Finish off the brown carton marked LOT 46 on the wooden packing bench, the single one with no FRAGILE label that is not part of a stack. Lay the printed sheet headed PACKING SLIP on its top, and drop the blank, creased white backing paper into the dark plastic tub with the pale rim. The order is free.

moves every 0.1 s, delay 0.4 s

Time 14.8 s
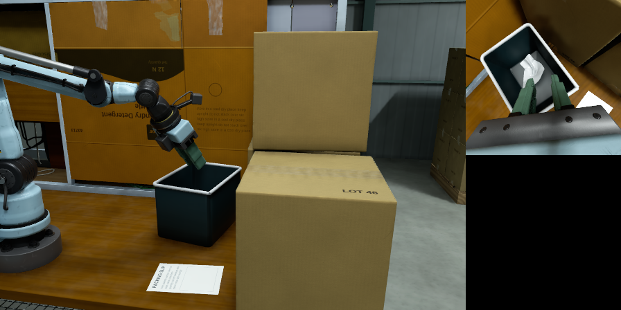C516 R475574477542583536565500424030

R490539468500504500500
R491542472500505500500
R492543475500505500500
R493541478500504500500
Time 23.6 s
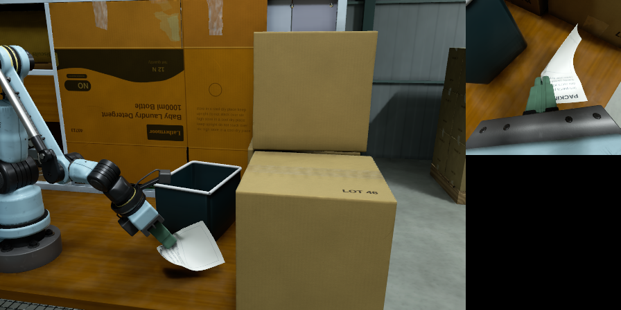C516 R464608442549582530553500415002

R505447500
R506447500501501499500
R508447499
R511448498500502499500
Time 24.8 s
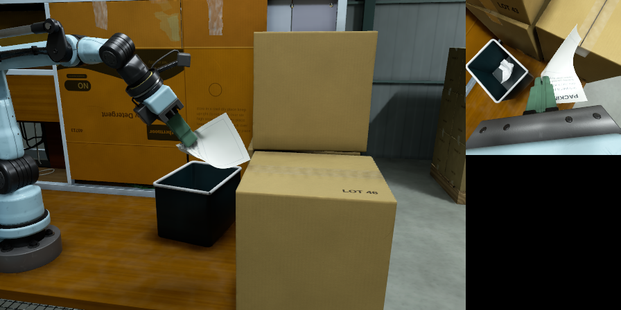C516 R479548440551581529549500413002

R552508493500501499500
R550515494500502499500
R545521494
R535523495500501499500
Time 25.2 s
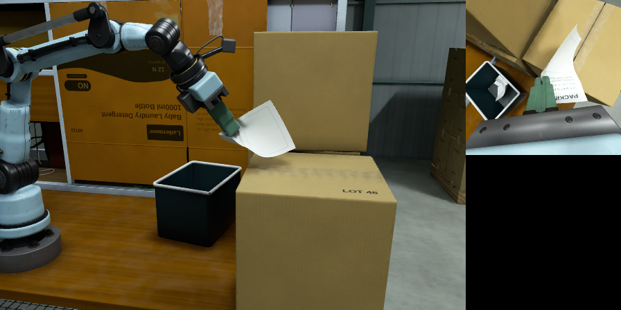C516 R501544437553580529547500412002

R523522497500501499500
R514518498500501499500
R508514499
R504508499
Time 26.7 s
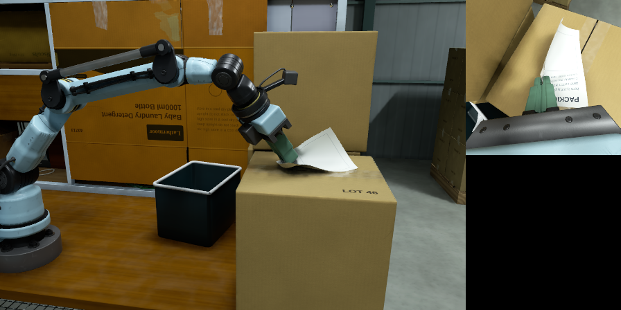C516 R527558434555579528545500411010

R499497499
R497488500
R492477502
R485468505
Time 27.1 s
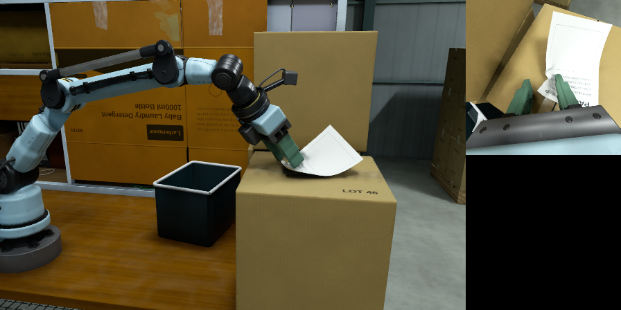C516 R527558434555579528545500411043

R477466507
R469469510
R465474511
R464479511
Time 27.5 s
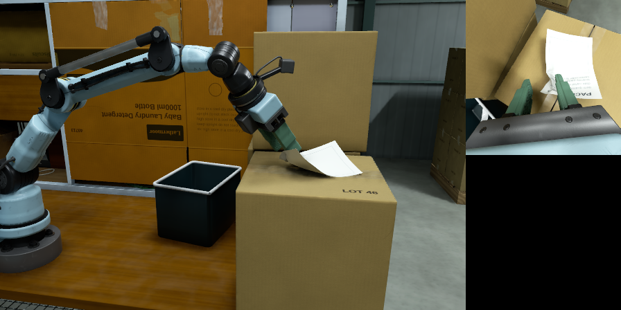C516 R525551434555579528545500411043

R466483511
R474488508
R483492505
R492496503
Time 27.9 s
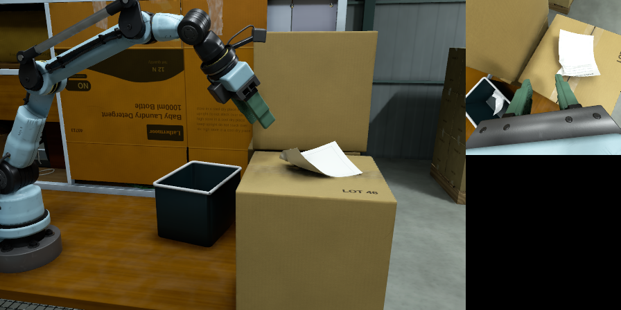C516 R511538439555579528545500411043

hold
hold
hold
hold
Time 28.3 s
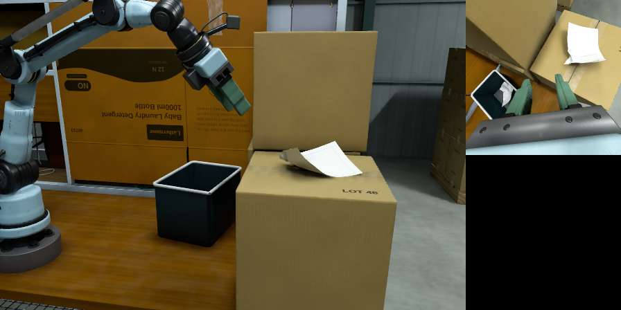C516 R501533442555579528545500411043

hold
hold
hold
hold
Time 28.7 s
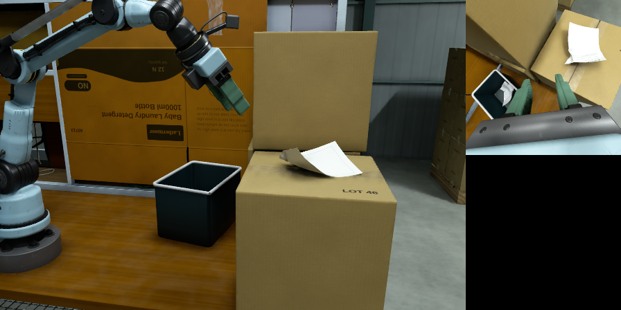C516 R501533442555579528545500411043

hold
hold
hold
hold
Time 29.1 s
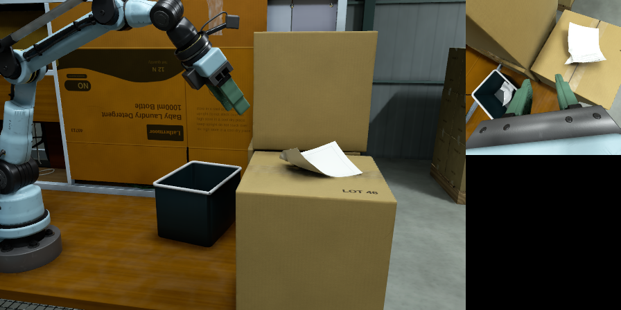C516 R501533442555579528545500411043

done
